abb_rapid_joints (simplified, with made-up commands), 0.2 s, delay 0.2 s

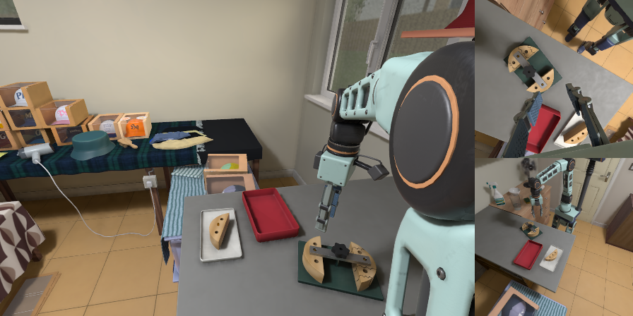R joints -9 10 -19 97 4 74 112, 462 -61 1210, -1 0 -100, -83 56 1, 56. Torso joints 436. Base. Camera 12 140 1602, 89 5 -46, 6 -100 0
MoveAbsJ [-8.7,10.3,-19.3,97.2,3.7,73.8,112.5], v10, fine, tool0;
g_MoveTo 56.0;
Set_torso [436.4];
Set_base [0.0,0.0,0.0];

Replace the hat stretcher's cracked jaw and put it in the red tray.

MoveAbsJ [-4.0,21.8,-25.4,96.2,10.2,64.2,133.8], v300, fine, tool0;
Set_base [0.0,0.1,0.0];
